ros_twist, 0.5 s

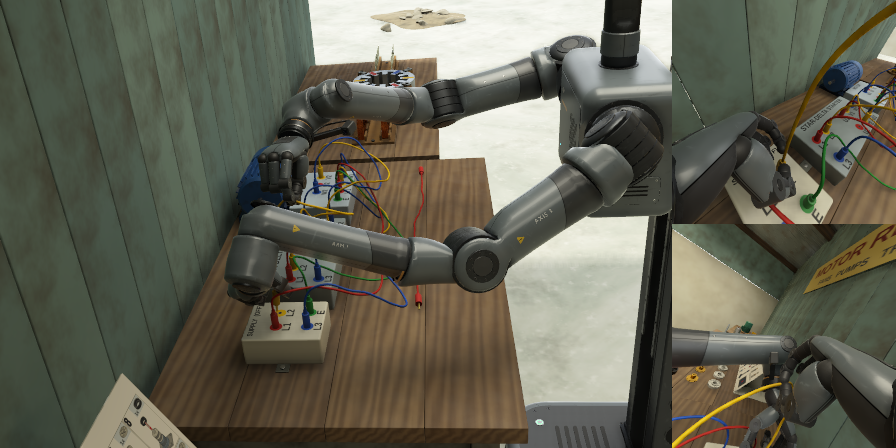R 624 266 269, 0 60 -80, 25 78 58, 0, tips 17 40 107, 24 49 108, 6 45 63, -14 43 56. L 666 274 104, -39 -52 -76, -88 45 14, 5, tips 18 -31 107, 25 -61 108, 6 -44 74, -13 -40 66. Base. Camera 361 1353 814, 15 -87 -47, -99 -12 -10

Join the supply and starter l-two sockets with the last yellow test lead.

right_twist: {linear: {x: 0.000, y: -0.002, z: 0.001}, angular: {x: 0.00, y: 0.00, z: 0.00}}
right_gripper: {position: 0.000}
right_thumb: {thumb_x: 0.000, thumb_y: 0.000, thumb_z: 0.000}
right_index: {index_x: 0.000, index_y: 0.000, index_z: 0.000}
right_middle: {middle_x: 0.000, middle_y: 0.000, middle_z: 0.000}
right_ring: {ring_x: 0.000, ring_y: 0.000, ring_z: 0.000}
left_twist: {linear: {x: -0.002, y: -0.001, z: -0.024}, angular: {x: 0.00, y: -0.01, z: -0.01}}
left_gripper: {position: 0.009}
left_thumb: {thumb_x: 0.000, thumb_y: 0.000, thumb_z: 0.000}
left_index: {index_x: 0.000, index_y: 0.000, index_z: 0.000}
left_middle: {middle_x: 0.000, middle_y: 0.000, middle_z: 0.000}
left_ring: {ring_x: 0.000, ring_y: 0.000, ring_z: 0.000}
cmd_vel: {linear: {x: 0.000, y: 0.000}, angular: {z: 0.000}}
